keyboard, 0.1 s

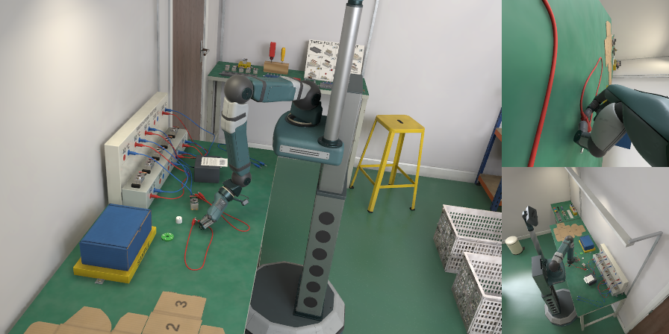R -107 1023 1431, -63 77 12, -19 -1 -98, 2, tips 18 34 106, 19 57 108, 6 45 65. Base. Camera 1824, 4 47 88, 100 -8 0

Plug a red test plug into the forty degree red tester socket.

> a1 r1 s1 q2 j4 x2
